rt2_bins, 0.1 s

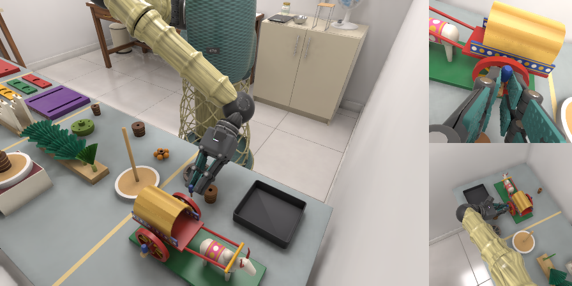R 907 24 98, 74 -40 -54, -47 -88 0, 11. Camera 1322 95 581, -77 -6 -64, -8 100 2

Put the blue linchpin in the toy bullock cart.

0 129 127 127 128 129 128 240
